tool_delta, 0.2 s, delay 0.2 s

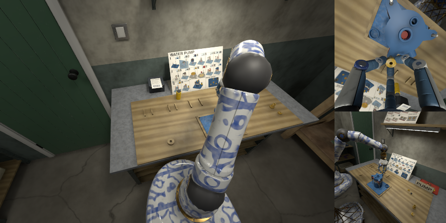R 314 519 532, 4 100 -4, -97 2 -25, 19, tips 0 -17 146, 18 10 146, -12 8 146. Base. Camera 704, 0 77 64, 100 0 0

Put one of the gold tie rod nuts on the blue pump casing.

R500500516500500500485t500513494i483488490m513492493 B500500500
